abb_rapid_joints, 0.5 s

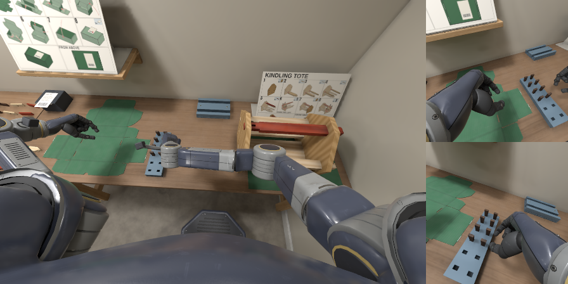R joints -21 47 -77 66 5 -62 106, 415 253 967, 0 41 -91, 100 1 0, 8, tips 15 30 124, 15 63 126, 6 44 74, -10 40 66, -22 39 60. L joints 76 45 -25 63 64 -97 -34, 415 516 1071, 0 -50 -87, -100 0 0, 9, tips 15 -30 125, 15 -63 126, 6 -44 75, -10 -40 66, -22 -39 60. Torso joints 760. Base. Head 4 60. Camera 100 8 1604, 50 3 -87, 6 -100 0
T_ROB_R: MoveAbsJ [-21.3,47.0,-76.9,66.3,5.4,-61.8,105.9], vmax, fine, tool0;
T_ROB_R: g_MoveTo 8.2;
T_ROB_R: Set_thumb [14.8,30.0,124.2];
T_ROB_R: Set_index [15.4,62.9,125.7];
T_ROB_R: Set_middle [6.2,43.5,74.3];
T_ROB_R: Set_ring [-10.0,40.0,65.6];
T_ROB_R: Set_little [-21.5,39.3,59.7];
T_ROB_L: MoveAbsJ [75.6,44.7,-25.0,62.6,64.4,-96.8,-33.8], vmax, fine, tool0;
T_ROB_L: g_MoveTo 8.5;
T_ROB_L: Set_thumb [15.0,-30.0,124.6];
T_ROB_L: Set_index [15.4,-63.3,125.7];
T_ROB_L: Set_middle [6.2,-43.6,74.8];
T_ROB_L: Set_ring [-9.8,-39.9,66.4];
T_ROB_L: Set_little [-21.5,-39.1,60.2];
Set_torso [760.1];
Set_base [0.0,0.0,0.0];
Set_head [3.5,60.1];

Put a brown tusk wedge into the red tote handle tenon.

T_ROB_R: MoveAbsJ [-23.5,47.3,-76.1,63.7,5.0,-60.7,107.0], vmax, fine, tool0;
T_ROB_R: g_MoveTo 8.0;
T_ROB_R: Set_thumb [14.9,30.3,124.9];
T_ROB_R: Set_index [15.5,62.8,125.0];
T_ROB_R: Set_middle [6.1,43.4,74.3];
T_ROB_R: Set_ring [-10.0,40.0,65.8];
T_ROB_R: Set_little [-21.3,39.3,59.7];
T_ROB_L: MoveAbsJ [75.6,44.7,-25.0,62.6,64.5,-96.8,-33.9], vmax, fine, tool0;
T_ROB_L: Set_thumb [15.0,-30.1,124.6];
T_ROB_L: Set_index [15.2,-63.7,125.7];
T_ROB_L: Set_middle [6.1,-43.5,75.2];
T_ROB_L: Set_ring [-9.8,-39.9,66.5];
T_ROB_L: Set_little [-21.3,-39.2,60.2];
Set_base [-0.1,0.1,0.0];
Set_head [3.3,60.0];
